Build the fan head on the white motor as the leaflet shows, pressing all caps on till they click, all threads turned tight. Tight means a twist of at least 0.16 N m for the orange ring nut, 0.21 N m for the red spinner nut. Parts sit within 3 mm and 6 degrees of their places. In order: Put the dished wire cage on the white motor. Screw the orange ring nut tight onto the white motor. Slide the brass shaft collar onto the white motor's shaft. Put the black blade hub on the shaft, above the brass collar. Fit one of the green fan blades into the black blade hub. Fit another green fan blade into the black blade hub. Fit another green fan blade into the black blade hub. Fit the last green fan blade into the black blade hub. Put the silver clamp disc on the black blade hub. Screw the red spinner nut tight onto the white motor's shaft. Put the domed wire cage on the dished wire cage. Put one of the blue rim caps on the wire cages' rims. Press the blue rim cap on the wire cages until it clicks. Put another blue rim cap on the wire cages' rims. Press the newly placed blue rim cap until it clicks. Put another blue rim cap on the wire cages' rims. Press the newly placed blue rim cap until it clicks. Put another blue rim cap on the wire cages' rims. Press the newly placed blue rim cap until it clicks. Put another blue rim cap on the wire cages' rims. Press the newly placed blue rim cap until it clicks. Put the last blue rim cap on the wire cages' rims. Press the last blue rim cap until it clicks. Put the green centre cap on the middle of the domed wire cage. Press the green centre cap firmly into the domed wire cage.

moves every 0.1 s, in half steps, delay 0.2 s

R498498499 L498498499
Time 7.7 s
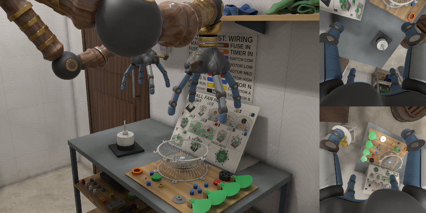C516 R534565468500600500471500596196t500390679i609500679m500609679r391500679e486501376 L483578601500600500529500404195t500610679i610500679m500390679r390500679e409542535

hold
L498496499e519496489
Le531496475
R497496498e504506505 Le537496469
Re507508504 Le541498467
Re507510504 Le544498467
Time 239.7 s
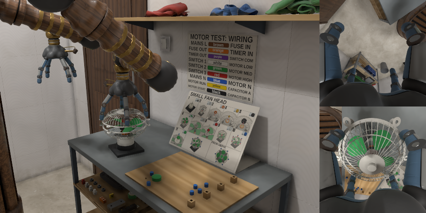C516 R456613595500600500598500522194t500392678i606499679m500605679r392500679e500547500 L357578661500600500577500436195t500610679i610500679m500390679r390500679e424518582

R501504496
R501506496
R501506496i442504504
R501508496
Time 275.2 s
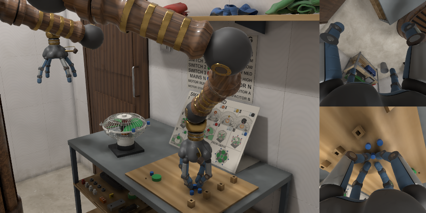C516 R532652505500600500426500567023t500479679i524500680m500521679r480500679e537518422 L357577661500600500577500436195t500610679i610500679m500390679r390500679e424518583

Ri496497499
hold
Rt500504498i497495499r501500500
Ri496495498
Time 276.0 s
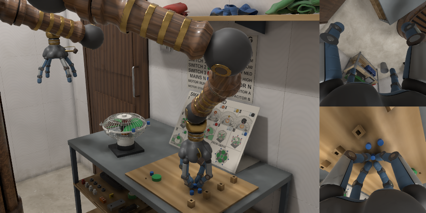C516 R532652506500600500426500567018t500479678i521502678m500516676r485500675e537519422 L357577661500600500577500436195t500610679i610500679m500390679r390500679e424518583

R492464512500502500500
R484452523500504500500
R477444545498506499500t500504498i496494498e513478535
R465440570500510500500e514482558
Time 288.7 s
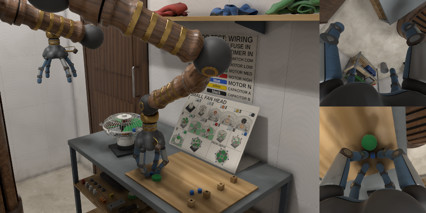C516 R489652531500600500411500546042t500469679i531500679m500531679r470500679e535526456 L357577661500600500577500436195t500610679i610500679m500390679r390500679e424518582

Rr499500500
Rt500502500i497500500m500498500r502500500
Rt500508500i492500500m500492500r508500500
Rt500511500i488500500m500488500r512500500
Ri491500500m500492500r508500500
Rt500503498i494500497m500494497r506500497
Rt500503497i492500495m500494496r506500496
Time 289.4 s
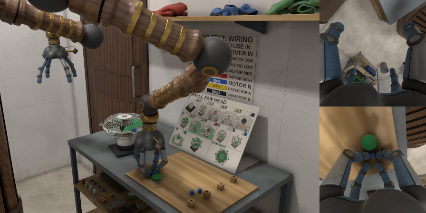C516 R489652531500600500411500546030t500476679i526500679m500525679r475500679e535526456 L357578661500600500577500436195t500610679i610500679m500390679r390500679e424518582

hold
Rt500505499i494498498m500495499r505500499
Rt500505499i495496499
Ri496495499m500498500
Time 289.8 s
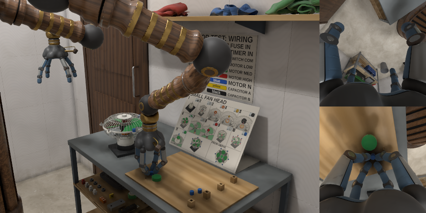C516 R489652531500600500411500546019t500478677i520502677m500517676r483500676e535526456 L357578661500600500577500436195t500610679i610500679m500390679r390500679e424518583

Ri495495498
hold
R498496499
R498488499
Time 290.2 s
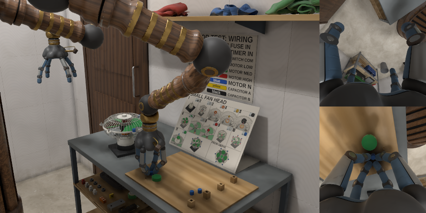C516 R489652531500600500411500546015t500479678i521502678m500514676r486500676e535526456 L357577661500600500577500436195t500610679i610500679m500390679r390500679e424518583

R496472502
R492456509e510474514
R484436528500498500500
R475420548
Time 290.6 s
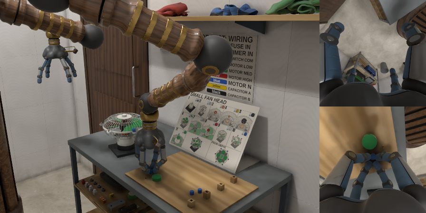C516 R488649532500600500411500546015t500479678i521502678m500514676r486500676e536524456 L357578661500600500577500436195t500610679i610500679m500390679r390500679e424518583

R463410569500496500500i495494498
R456404588
R448402600498496499500e486460601
R446404606498494499500e478456608
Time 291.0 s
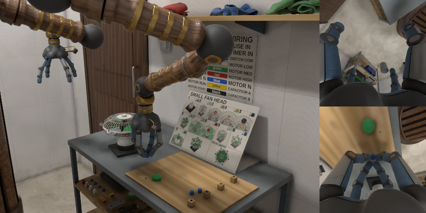C516 R483633541500600501410500544015t500479678i521502678m500514676r486500676e537517464 L357577661500600500577500436195t500610679i610500679m500390679r390500679e424518583

R445410608500494500500e469466604
R446420606500496500500e462472600
R445438605500496500500e453482599
R446456606502496501500e446490596
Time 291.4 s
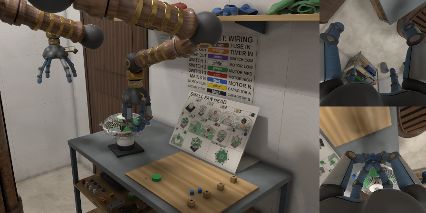C516 R472612564500600500409500541016t500479678i521501679m500514676r486500676e532508486 L357578661500600500577500436195t500610679i610500679m500390679r390500679e424518582

R447476604502496501500e438496593
R449490605502494501500e430504590
R447500604503494499500e422510588
R448508603503496499500e417508584
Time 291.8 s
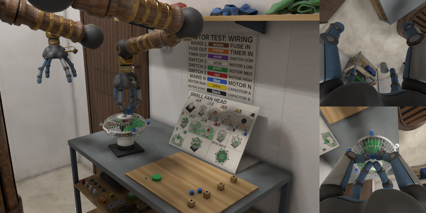C516 R460602587500600499407500538016t500479678i521501679m500514676r486500676e520505507 L357578661500600500577500436195t500610679i610500679m500390679r390500679e424518582

R451520599503496499500
R456530591503496499500
R464536572
R474536553504498498500
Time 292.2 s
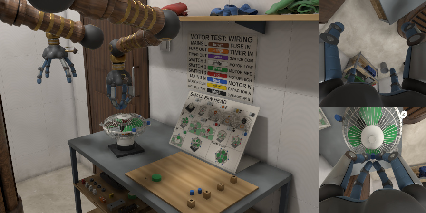C516 R448604611500600498406500534016t500479678i521501679m500514676r486500676e501506526 L357578661500600500577500436195t500610679i610500679m500390679r390500679e424518582

R486526532
R494514513e476506511
R502504501504500501500e492500504
R504500498
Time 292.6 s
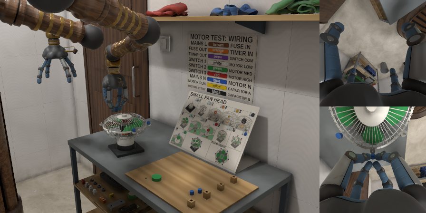C516 R441611624500600498405501533016t500479678i521501679m500514676r486500676e486511534 L357578661500600500577500436195t500610679i610500679m500390679r390500679e425518582

R502500497
hold
hold
hold
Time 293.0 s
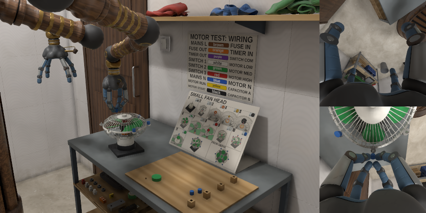C516 R441612624500600500405500533016t500479678i521501679m500514676r486500676e486511534 L357578661500600500577500436195t500610679i610500679m500390679r390500679e424518582

hold
R502496494
hold
hold
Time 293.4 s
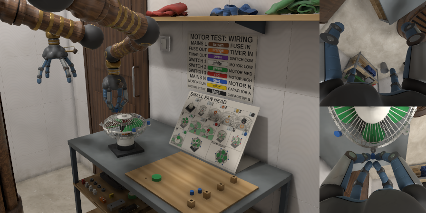C516 R441612624500600500405500533016t500479678i521501679m500514676r486500676e486511534 L357578661500600500577500436195t500610679i610500679m500390679r390500679e424518582

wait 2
R501500496
R501504496
R501506496
R501506496
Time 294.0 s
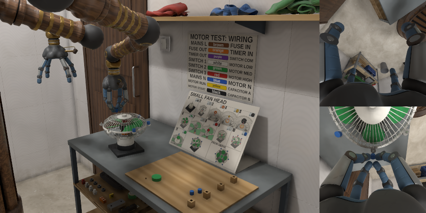C516 R441612624500600500405500533016t500479678i521501679m500514676r486500676e486511534 L357578661500600500577500436195t500610679i610500679m500390679r390500679e424518582

R501506496
R499508494
R499508494
R501506496
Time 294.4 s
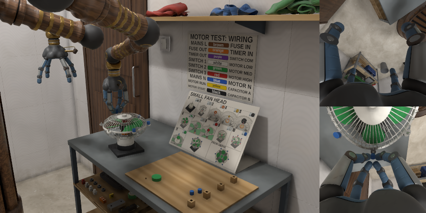C516 R441614624500600500405500533016t500479678i521501679m500514676r486500676e486512534 L357578661500600500577500436195t500610679i610500679m500390679r390500679e424518582

R501504496
R501502496
R501502496
R501502496
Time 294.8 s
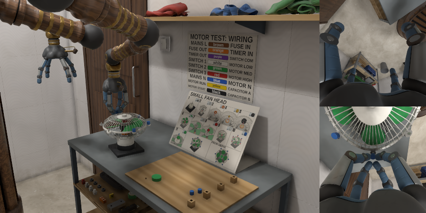C516 R441616624500600500405500533016t500479678i521501679m500514676r486500676e485513534 L357578661500600500577500436195t500610679i610500679m500390679r390500679e424518582

R501504496
R499504497
R499506497
R499506497
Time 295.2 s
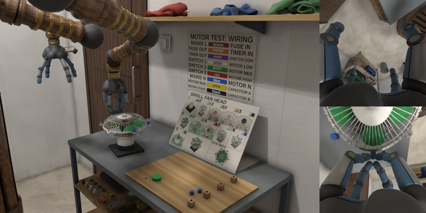C516 R441617623500600500405500533016t500479678i521501679m500514676r486500676e485514534 L357578661500600500577500436195t500610679i610500679m500390679r390500679e424518582

R501506496
R501504496
R499502497
R499502497
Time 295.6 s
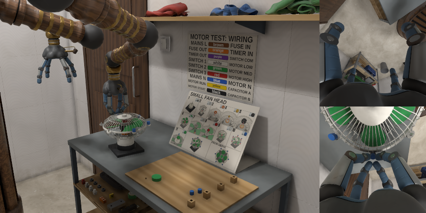C516 R441619623500600500405500533016t500479678i521501679m500514676r486500676e485515534 L357578661500600500577500436195t500610679i610500679m500390679r390500679e424518582

hold
hold
hold
Rt500502499i497498499
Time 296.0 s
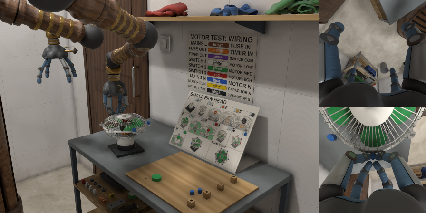C516 R441620624500600500405500533015t500479678i521501679m500514676r486500676e484515534 L357578661500600500577500436195t500610679i610500679m500390679r390500679e424518582

R499498497t500500501i499500500
R498498499t500499500i501500500m500501500r499500500
R497498501t500498500i502499500m500502500r498500500
R497498501t500498499i503499499m500503500r497500500
R498496499t500497499i503499499m500504500r496500500
